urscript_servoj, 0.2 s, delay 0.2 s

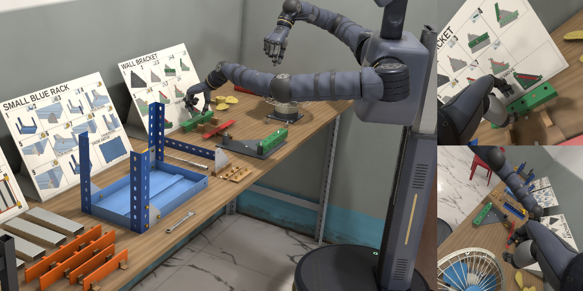R joints 97 76 -75 124 111 -70 -11, 411 -230 1053, 0 1 -100, 50 87 1, 7, tips 15 31 124, 15 63 125, 6 43 74, -10 40 66, -21 39 59. L joints 78 -7 -83 45 53 -51 35, 700 -130 866, 8 -4 -100, -90 42 -9, 39, tips 15 -20 124, 24 -74 125, 7 -74 125, -10 -40 66, -21 -39 60. Torso joints 635. Base. Camera 464 2002 1638, 6 -92 -39, -99 -9 5
servoj([1.7002, 1.3308, -1.3169, 2.1555, 1.9353, -1.2272, -0.1847]) # right
rq_move(235) # right
set_thumb([0.015, 0.031, 0.124]) # right
set_index([0.015, 0.063, 0.125]) # right
set_middle([0.006, 0.043, 0.074]) # right
set_ring([-0.010, 0.040, 0.066]) # right
set_little([-0.021, 0.039, 0.059]) # right
servoj([1.3639, -0.1215, -1.4526, 0.7825, 0.9327, -0.8831, 0.6118]) # left
rq_move(152) # left
set_thumb([0.015, -0.020, 0.124]) # left
set_index([0.024, -0.074, 0.125]) # left
set_middle([0.007, -0.074, 0.125]) # left
set_ring([-0.010, -0.040, 0.066]) # left
set_little([-0.021, -0.039, 0.060]) # left
set_torso([0.635])
set_base([0.000, 0.000, 0.0000])

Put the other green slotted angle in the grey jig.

servoj([1.6999, 1.3319, -1.3168, 2.1557, 1.9357, -1.2272, -0.1854]) # right
set_middle([0.006, 0.043, 0.075]) # right
set_ring([-0.010, 0.040, 0.065]) # right
servoj([1.3282, -0.1229, -1.4614, 0.7684, 0.9068, -0.8502, 0.6175]) # left
rq_move(151) # left
set_middle([0.006, -0.073, 0.125]) # left
set_ring([-0.010, -0.040, 0.067]) # left
set_little([-0.021, -0.038, 0.059]) # left
set_base([0.000, 0.000, -0.0001])
